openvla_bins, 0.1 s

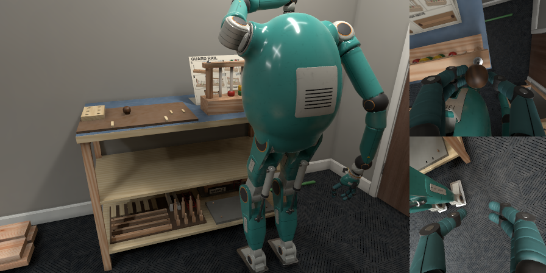R 693 306 1441, -21 79 58, 98 16 13, 39, tips 0 -29 145, 12 28 147, -12 28 147. L 442 -485 1522, 2 93 37, 100 -3 4, 33, tips 0 25 145, 12 -25 146, -12 -26 146. Base. Camera 1237, -1 -93 -37

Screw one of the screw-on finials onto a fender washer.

128 128 128 128 128 128 80 128 128 128 128 128 128 128 128 128 128 129 129 128 128 128 38 128 128 128 128 128 128 128 128 128 128 128 128
